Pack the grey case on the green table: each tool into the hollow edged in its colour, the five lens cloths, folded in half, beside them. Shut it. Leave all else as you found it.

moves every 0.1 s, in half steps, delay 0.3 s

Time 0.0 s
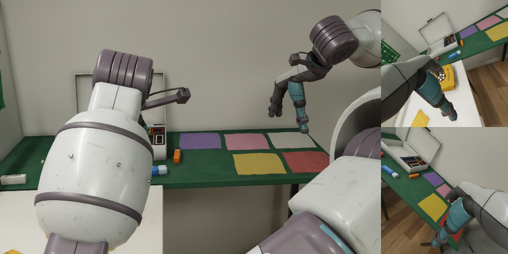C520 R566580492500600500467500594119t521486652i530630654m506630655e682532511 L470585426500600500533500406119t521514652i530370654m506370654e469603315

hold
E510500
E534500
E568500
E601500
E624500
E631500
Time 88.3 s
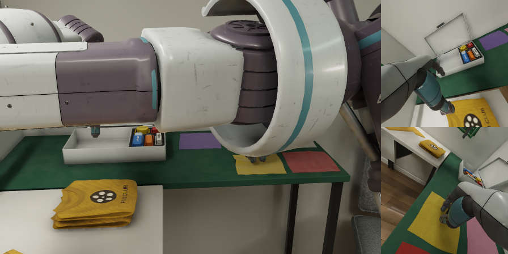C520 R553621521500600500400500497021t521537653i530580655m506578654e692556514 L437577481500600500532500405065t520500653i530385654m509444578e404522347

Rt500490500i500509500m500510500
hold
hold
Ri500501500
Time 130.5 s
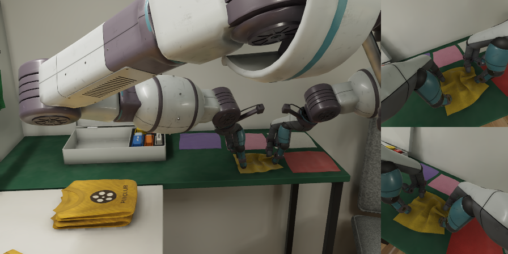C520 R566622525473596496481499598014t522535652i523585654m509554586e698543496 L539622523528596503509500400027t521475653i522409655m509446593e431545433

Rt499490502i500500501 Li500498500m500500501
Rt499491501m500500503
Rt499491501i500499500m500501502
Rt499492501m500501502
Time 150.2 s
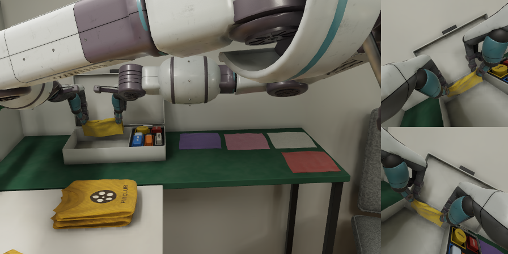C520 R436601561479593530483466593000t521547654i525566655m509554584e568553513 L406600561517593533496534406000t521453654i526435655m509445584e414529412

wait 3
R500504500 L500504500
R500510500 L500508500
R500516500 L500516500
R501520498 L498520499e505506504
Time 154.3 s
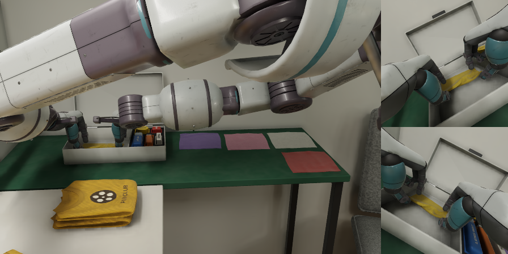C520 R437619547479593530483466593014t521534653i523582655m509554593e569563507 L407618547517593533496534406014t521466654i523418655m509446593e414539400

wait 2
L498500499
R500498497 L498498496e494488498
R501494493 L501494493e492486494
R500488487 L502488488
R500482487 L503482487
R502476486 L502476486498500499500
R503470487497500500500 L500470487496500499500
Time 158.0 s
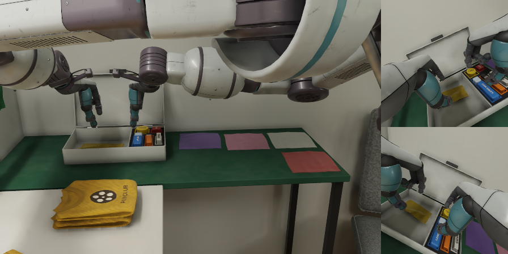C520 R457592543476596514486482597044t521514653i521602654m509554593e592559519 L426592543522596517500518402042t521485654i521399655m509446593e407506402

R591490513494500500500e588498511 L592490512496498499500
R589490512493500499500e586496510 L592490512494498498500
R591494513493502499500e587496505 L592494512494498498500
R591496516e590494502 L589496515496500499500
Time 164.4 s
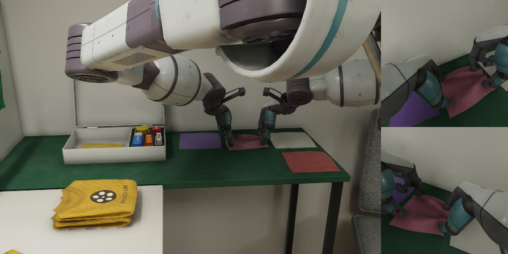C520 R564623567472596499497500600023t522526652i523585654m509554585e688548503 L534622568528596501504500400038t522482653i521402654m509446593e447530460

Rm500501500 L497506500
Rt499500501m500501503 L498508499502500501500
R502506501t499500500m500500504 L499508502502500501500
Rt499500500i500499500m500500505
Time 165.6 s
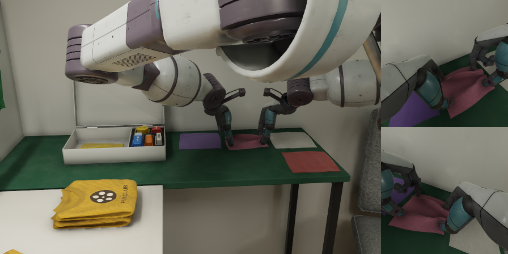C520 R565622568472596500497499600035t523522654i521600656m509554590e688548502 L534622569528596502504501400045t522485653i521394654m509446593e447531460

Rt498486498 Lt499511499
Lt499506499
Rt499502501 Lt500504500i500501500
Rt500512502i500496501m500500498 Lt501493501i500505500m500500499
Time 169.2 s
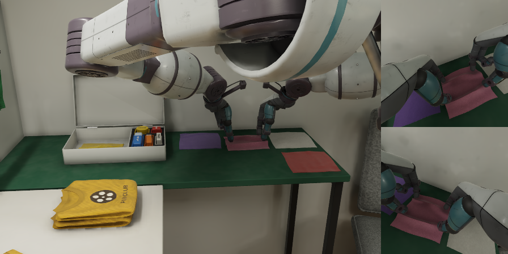C520 R564619568473596491492507599025t521525653i522585655m509554592e688545505 L534618567528596496508494401023t522473653i522415655m508446592e447528461

Rt500502500i500498500 Lt500500501i500500499
Rt500505499i501494499m500500498 Lt499500500
Rt500502500i500501500m500501500 Lt500498500i500498500
R500504500i500502500 L500504500t500498500
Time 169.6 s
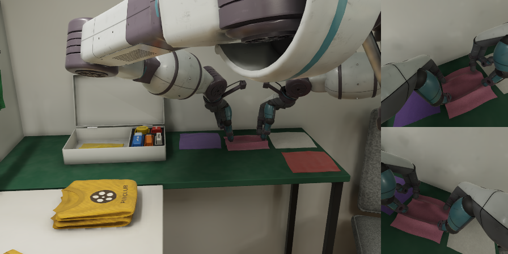C520 R564619568473596491492507599020t522528653i523585655m509554593e688545505 L534618567528596496508494401021t522472653i523416654m508445592e447528461

R500508500m500500501 L500508500
R500510500 L500510500
R500508500 L500508500e503496505
R500508500 L500508500e503496505
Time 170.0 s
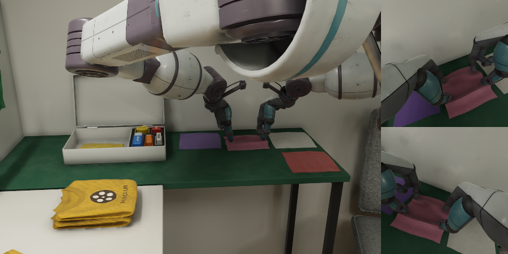C520 R564620568473596491492507599019t522530653i523585655m509555593e688546504 L534619567528596496508494401020t521470653i523414655m508445592e447528461

R501508498 L500508500e503500503
R501510498 L500510500e504506501
R500508500 L500508500e503506500
Le503504500
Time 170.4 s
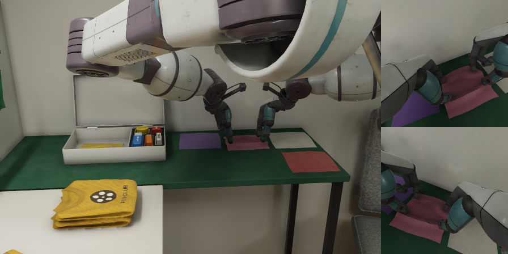C520 R564621568473596491492507599019t521530653i523585655m509554593e688546504 L534621567528596496508494401020t522470653i523414655m508445592e448528462

hold
hold
Ri499501500 Li499500500
Rt500499500i499503500 L500504500497500500500t500502500i499498500
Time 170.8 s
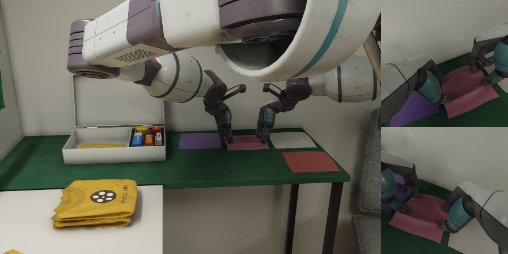C520 R564622567473596492492506599019t521530653i523585655m509554593e688547504 L534621567528596497508494400020t522470653i523414655m508445592e448528461

R500498500t500495500i499507500 L500498500t500505500i498494500
R500492500t500492500i498512500 L500494500t500509500i498489500
R499486502t500489500i498516500 L500488500t500510500i498484500
R499484502i499509500 L500484500t500508500i499491500
R500490497i500502500 L500490497i500498500
R501496493502500501500 L501496493503500500500
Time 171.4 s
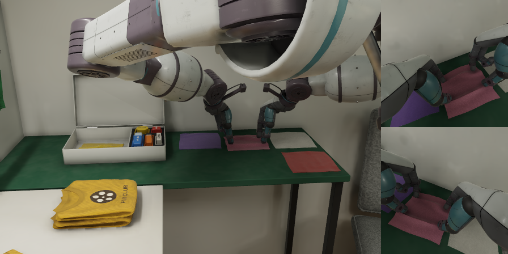C520 R564621567473596491492507599029t521525653i521594655m509554593e688546504 L534621567528596495508493401030t521476653i521406655m508445592e448528462

R502500491 L502500491
R501500493503500500500i500499500 L499500492503500500500
R501500493503500500500 L499500492
R501502493503500500500 L499502492502500501500
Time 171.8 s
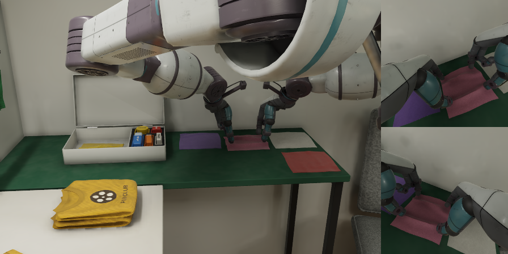C520 R564619567473596492492506600038t521518653i521599655m508554593e689546504 L534619566528596497508494400038t521482653i521401655m508445592e447528461

R501500493 L501500493503500500500
R501500493502500501500 L501502493503500500500
R500506494 L501506493
R500510497 L501508498
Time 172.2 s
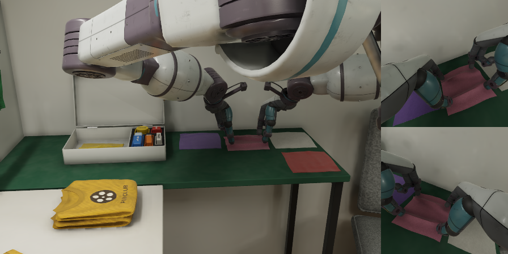C520 R564619565473596494492504600038t521518653i521599655m508554593e689546503 L534619565528596498508496400038t521482653i521401655m508445592e446528459

R500512500 L502510501
R502510501 L502512501
R500510500 L500512500
R500510500 L498508499
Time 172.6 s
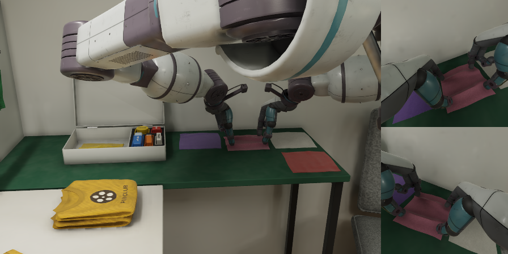C520 R564621564473596494492504600038t521518653i521599655m508554593e689547502 L534620564528596499508497400038t521482653i521401655m508445592e446530459

L498506499
Li500501500
hold
Ri500499500
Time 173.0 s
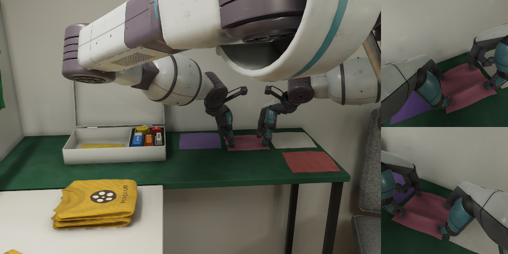C520 R564622565472596495492503600038t521518653i521598655m508554593e689547502 L534621564528596499508497400038t521482653i521401655m508445592e446531458

Rt500502500i500498500 Lt500498500i500502500
R500504497t500505500i501495500 L500504497t500495500i500505500
Ri500495500 L501504496
R500504494t500504500 L501506496t500495500
R499504492t500504500i500495500 L501506493t500496500i500505500
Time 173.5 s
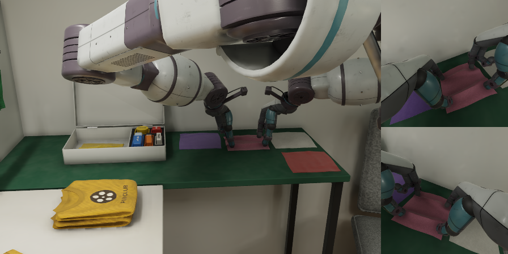C520 R565622564472596495492503600035t522521653i521598655m508554593e689547502 L534622564528596500508497400036t521480654i522402655m508445592e446531458

Lt500496500
R501504493498500499500t500503500i501495500 L501504493t500496500
R501504493t500503500i501494500 L501506493t500496500
R501504493t500503500e502494504 L501506493t500496500i500505500
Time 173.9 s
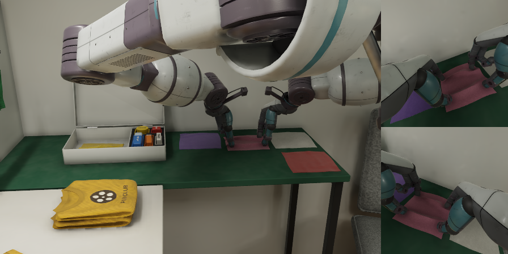C520 R564622563472596495492503600030t521525653i521596655m508554593e690547502 L534622563528596500508498400030t521475654i521403655m508445592e445531458

Rt500503500i500495500 L501506493t500496500e499496502
R500504494t500503500i500494500 L501506493t500496500
R501504493t500503500 L501506493t500496500
R501504493t500503500i501493500 L501506493t500496500i501506500
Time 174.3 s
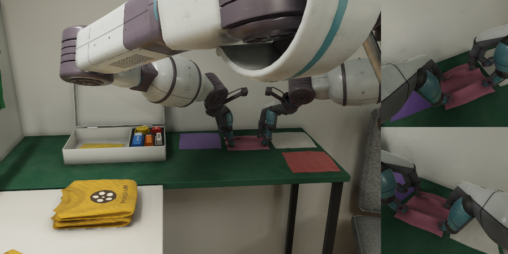C520 R565622563473596495492503600026t521528653i522595655m508554593e690547502 L534622562528596500508498400027t521471654i521402655m508445592e445531457

R501506493t500503500i501493499 L501506490t500496500
R499506492t500503500i501492499 Lt500496500
R499504492t500503500 L501506493t500496500i500506500
R499504492t500504500 L501506493t500496499i500508499
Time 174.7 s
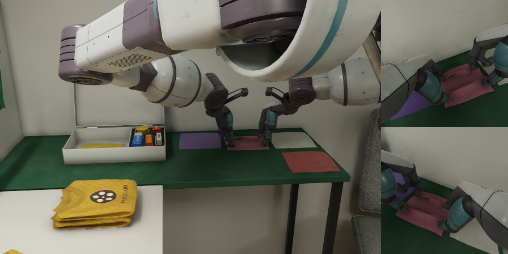C520 R565622562473596495492503600021t522531653i522591655m508554593e690547502 L534621561528596500508498400021t522466654i522404655m508445592e444531457

Ri500495500 L501506493t499496499
R500504494t500503500 L501506493t499496500i500508499
Rt499503500i500495500 Lt500498500
Rt500504500i501493500 Lt500498500
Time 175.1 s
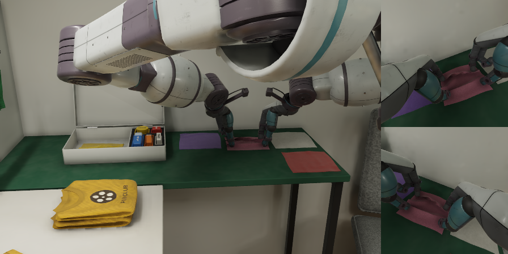C520 R565622561473596495492503600015t522535653i523587655m508554593e690547502 L534622560528596500508498400015t522461653i522407655m508446592e444531457

Rt500504500 Lt500497500i500505500
Rt500504500i501492500
Rt500504500i501492499 Lt500497500i501506500
Rt500504500i501491499 Lt500497500i501507500
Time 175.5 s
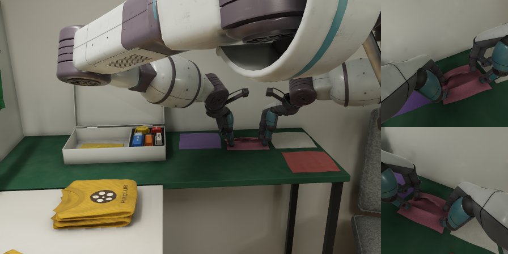C520 R565622560473596495492503600010t522539653i523584656m508554593e691547502 L534622560528596500508497400011t521458653i522409655m508446592e444531456

Rt500504500i501491499 Lt500497500
R500504497t499504500 L500506497t500497500i501508499
Rt499504500i500494500 Lt500497500i501509499
Rt500504500i501494500 Lt500497500
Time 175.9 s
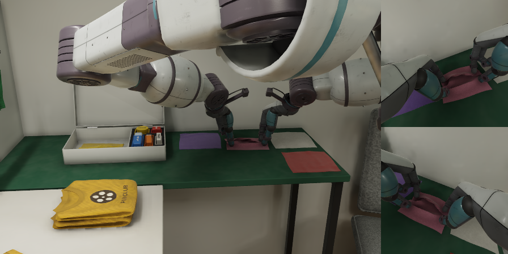C520 R565622560473596495492503600000t522544653i524576655m508554593e690547502 L534621560528596500508497400005t522454653i522412656m508446592e444531456

Rt500505500i500493500 Lt500497500i500506500
Rt500505500i501491499 Lt500497500i500506500
Rt500505500i501491499 Lt500497500i501507500
Rt500506500i501491498 Lt500497500i501508499
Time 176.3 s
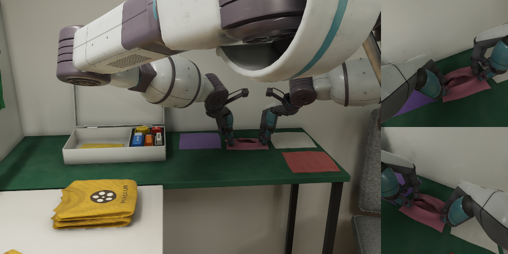C520 R565622560473596495492503600000t521548653i524572656m508554593e691547502 L534622560528596500508497400000t522451653i523417655m508446592e444531456

Rt500503499i501496499 Lt500505500i501508499
Rt500494500i499506501 Lt500513500i500503499
R499504502497500500500t500477501i498520502 L500504500497500500500t499516500i499498499
R499502504t500465501i497532500 L500504503t500515500i499493499
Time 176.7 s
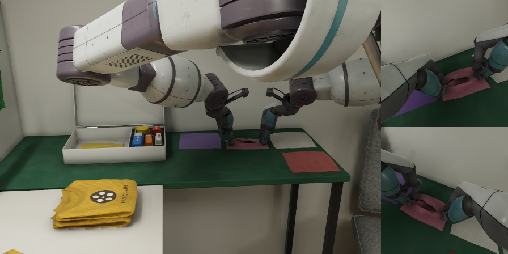C520 R565622560473596495492503600000t521551654i525567656m508554593e691547502 L534622560528596499508497400000t522451653i524423655m508446592e444531456

R499502504497500500500t501471500i497531499 L499502504496500499500t500513500i498488499
Rt500479498i498530497 Lt500512500i497483499
R500506506497500500500t500491499i498525495 L498502506497500500500t500512500i497480499
R500504506496500499500t499496499i498520495 L500502506497500500500t500512500i498484500
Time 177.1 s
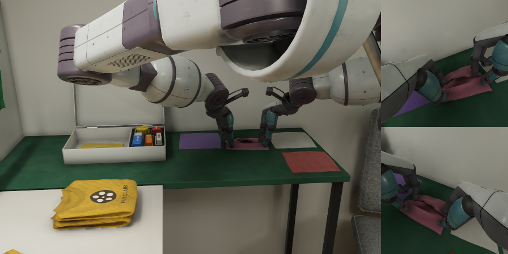C520 R565622560473596494492504600028t521522655i523586656m508554593e690546502 L534622560528596498508496400015t522467653i523419654m508445592e444531457

R499504507i499515496 L500502506497500500500t500511500i499483500
R499502507i499507499 L500502506497500500500t500508500i499486501
R499500507i500494503 L499504507i500488500
R499500510i500489504 L499504510i500492500
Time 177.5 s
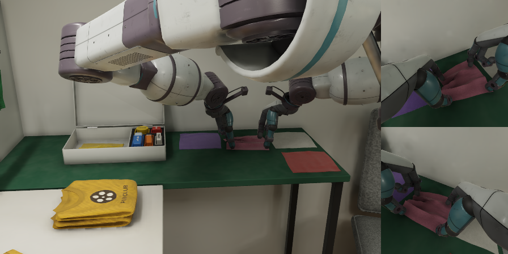C520 R565622561473596492492506599049t521514653i521612651m508554593e690546502 L534621561528596496508494400039t521482653i521400653m508445592e445530458

R498502512497500500500i501489503 L498506512i500495500
R501504511i501491502 L500506513i500498501
R499504510i501493501 L500504513i500499501
R498504512 L500504513497500500500i500499500
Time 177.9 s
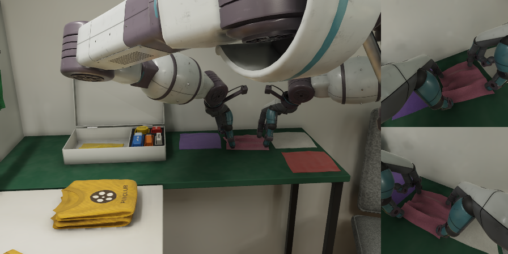C520 R565622563473596492492507599046t521514653i521607654m508554593e689546503 L534621562528596496508494401047t521486653i521392654m508445592e446529459

R498506512i501496500 L498506514
R500504513i501498500 L497506516i500499500e511492512
R498504514i501501500 L498506514
R498504514i500503500 L498504514i499497500
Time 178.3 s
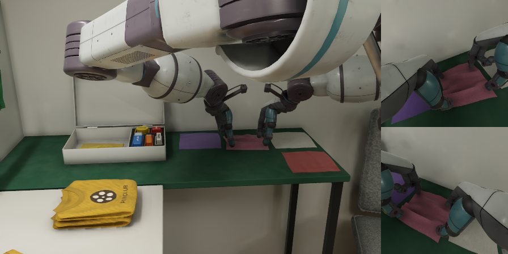C520 R565622565473596491492507599042t521514653i521599655m508554593e688546503 L534621565528596495508493401045t521486653i522396654m508445592e447529460

R498504514497500500500i500504500 L498504514i499497500
R498502514i499506500 L500504516497500500500
R498502514i499507500 L500504516
R498504512i499506500 L500506513
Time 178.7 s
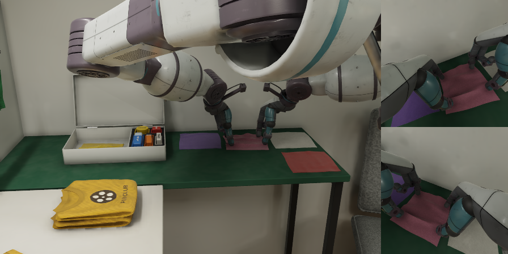C520 R564622568473596490492508599041t521514653i522597655m508554593e688546504 L533621567528596495508493401044t521486653i521398655m508445592e448528462

R499504510 L497506510498500499500
Ri499505500
Ri499505500 L499506504i500494500
Ri500505500
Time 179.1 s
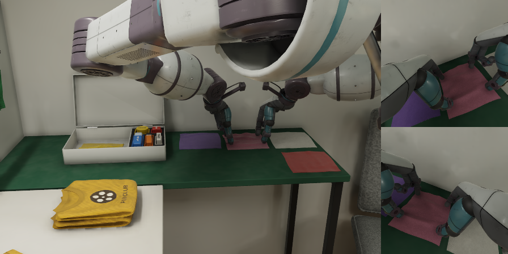C520 R564622570473596490492508599043t521514653i522601655m508554593e687546505 L533621569528596495508492401044t521487653i521399655m508445592e450528463

hold
L500504503i499493500
R500498500 L500498503
R500492500 L500494503
R499492502i500501500 L502492501
Ri500497500 Li501503500
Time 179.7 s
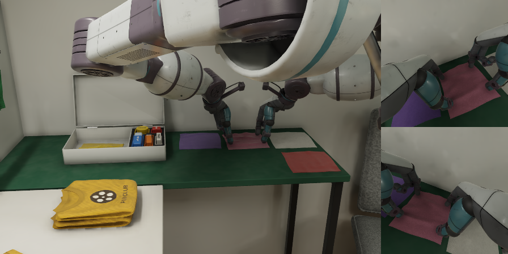C520 R564622570473596490492508599044t521514653i522603655m508554593e687546505 L533621570528596495508492401045t521486653i521397655m508445592e450528463

Li501505500
Ri500497500
R500500500t501501500i500499500 Lt500499500i500501500
R500500500500498500500t501505500i500496500 L501502498500498500500t500496500i500503500
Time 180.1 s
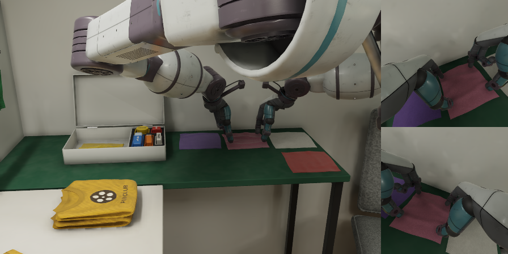C520 R564620570473596490492508599045t521514653i521604655m508554593e687546505 L533620570528596494508492401046t521486653i521394655m508445592e450527463

R500500500503498500500i500495500 L500502497503498500500i500505500
R501502498503498500500t500505500i500495500 L501502496504498501500t500496500
R500502497504498501500t500504500i500495500 L500500494504498501500t500496500i500505500
R500500497504498501500t500501500i500498500 L501500496503498500500t500496500i500505500
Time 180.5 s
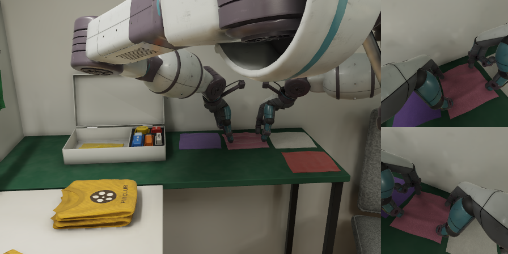C520 R564620571473596490492508599041t521516653i521601655m508554593e687546505 L533620570528596494509492401042t521484653i522398655m508445592e450527463

R501502498503498500500t500504500i500495500m500500498 L500502497503498500500t500501500i500501500
R500502500503498500500t500501500i500498500m500500501 L501502496503498500500t500497500i500504500m501500499
R500502500503496500500t500501500i500498500m500500501 L501502496504498501500t500500499i500501500m500500501
R501504498i500501500 L503504497503498500500t500499500m500500501e498502499
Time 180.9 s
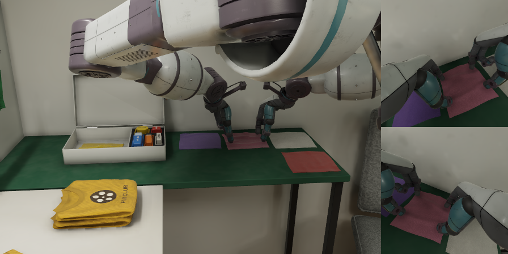C520 R564620570473596492490505599034t522520653i521596655m508554593e688546504 L533620569528596498510495401035t521480653i522404655m508445592e449529462

R501508498 L501508498t500499500
R500512500 L500510500
R499510502 L500512500
R500506500
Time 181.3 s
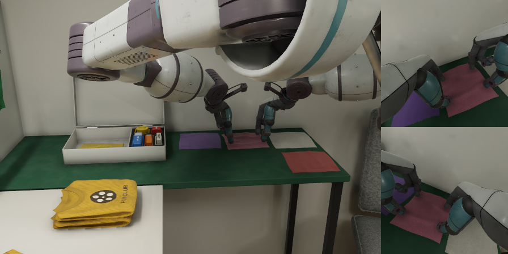C520 R564621570473596493488504599032t521522653i522594655m509554593e688546504 L534620569528596500511497401034t521480653i522405655m508446593e448529461

L500504500
hold
Ri500499500 Li499500500
Rt500501500 Lt500499500i499501500
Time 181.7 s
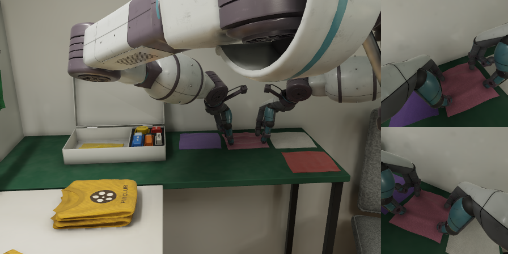C520 R564622570473596493488504599032t521522653i522595655m509554593e688547504 L534622569528596500511497401033t521479653i522406655m508446593e448530461

Rt500505500i500495500 Lt500495500i500505500
R500504497 L500504497
R500504494t500504500 L500504494t500496500
R501504493t500504500i501494500 L499504492t500496500i501506500
R501504493 L501504493t500496500
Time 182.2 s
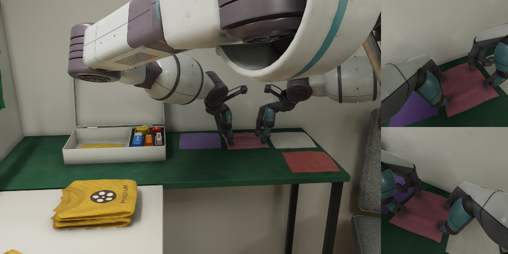C520 R564622570473596494488503599029t522525653i522594655m509554593e688547504 L534622569528596501511497401029t521475653i522407655m508446593e448531461

R501504493t500504500 L501504493t500496500
R501504493t500504500i501494500 L501504493t500496500i500507500
Ri500494500 L501504493t500496500
R501504493t499504500i500493500e502494501 L501504493t500496500i501507500
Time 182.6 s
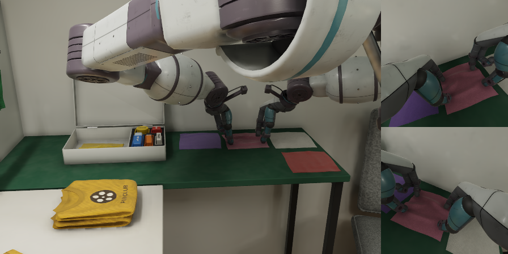C520 R564622569473596494488503599023t522529653i522591655m509554593e688547503 L534622568528596501511498401024t521471653i522409655m508446593e448531460

R501504493t499504500i500493500e503494503 L501504493t500496500i501509499
R501504493t500504500i501492499 L501504493t500496500i501509499
R501504493t500504500i501491499 L501504493t500496500i501508499
R501504493t500504500i501491499 L501504493t500496500
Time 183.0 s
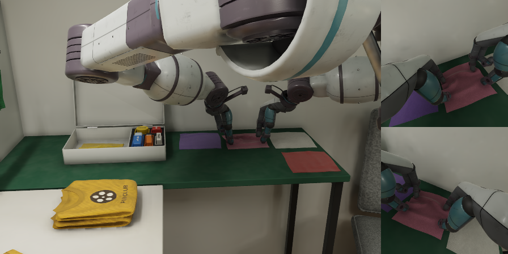C520 R564622568473596494488503599017t521533653i522588656m509554593e689546503 L534622566528596501511497401017t522466653i523413655m508446593e447531460

R500504494t500504500i501493500 Lt500496500i501506500
R500502494t500504500i500494500 L500502494t500496500i500505500
R501504493t500504500i501493500 L501502493t499496500i500506500
R501504493t500504500i501492499 L501504493t499496500i500507500
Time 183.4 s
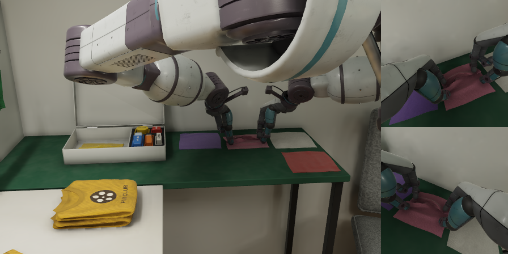C520 R565622567473596494488503599009t521538653i523581655m509554593e689546503 L534622565528596501511497401009t522462653i524419655m508446593e446531459

R501504493t500504500i501491499 L501504493t500496500i501507500
R500504494500500500500t500504500i501492499 L501504493t500495500i501509499
R500502494t500505500i501494500 L501504493t500495500i501510499
R500502494t500505500i501494500 L501504493t500495500i501509499
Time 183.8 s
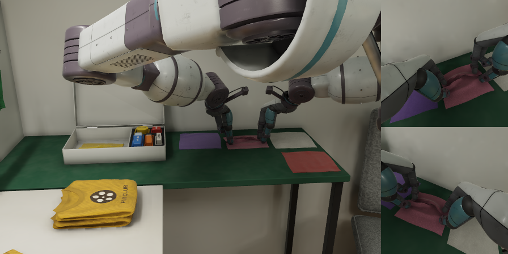C520 R565622566473596494488503599000t522543653i524573655m509554593e689546503 L534622564528596501511497401001t521456653i524424656m508446593e446532459

R500502494t500505500i501494500 Lt500495500i501508499
Rt500505500i501493499 L501502496t500495500i501508499
Rt500505500i501493498 Lt500494499
Rt499506499 Lt500496499i501505499
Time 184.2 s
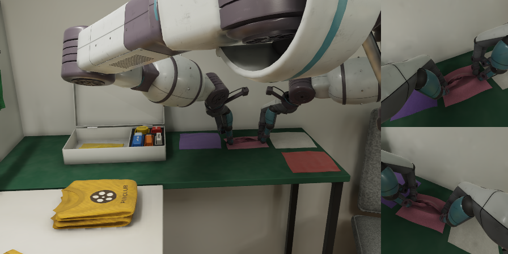C520 R565622565473596494488503599000t522549654i525568656m509554593e690546503 L534622563528596500511497401000t521452654i524432656m508446593e445532458

Rt500505498m500500499 Lt500491497i501509497m500500498
Rt501508497i501493498m500500497 Lt501487496i502513496m500501496
Rt501510496i501490497m500499496
Rm500500496 Lm500500496
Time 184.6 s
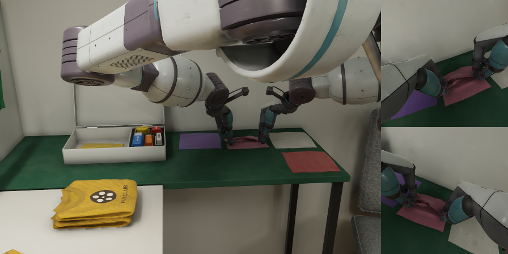C520 R565622564473596494488503599000t521550654i525565655m509554593e690546503 L534622563528596500511497401000t522451654i524432656m508445593e445532458

Rm500500496 Lt501490497i502510497m500500496
Rt501511497m500500496 Lt500490497i501509497m501500496
R502502501497500500500t501508498i501495498m500499498 L502502501497500500500t500494498i501506498m500500498
R500502503494500500500t501494500i499509501m500500502 L500504503494500500500t500507500i499493500m500500502
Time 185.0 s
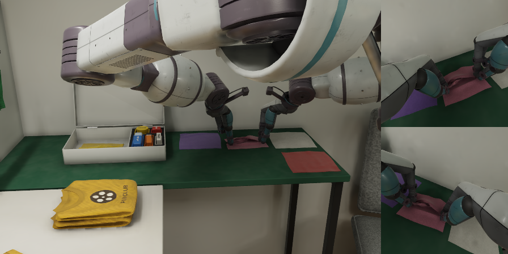C520 R565622564473596494488503599000t521549654i525563655m509554588e690546503 L534622563528596500511497401000t522452654i525433656m508446587e445532458

R500504506493500499500t501478500i497524501m500501506 L500504506493500499500t500520500i497479500m500500506
R499504507t501477500i496529502m500501506 L499504507t500527500i497475499m500500507
R499502507t500478499i497527499 L498504506i497473499m500500503e505492507
R501504508t500489499i497524498m500500502 L496506507t500511499i498479498m500499502
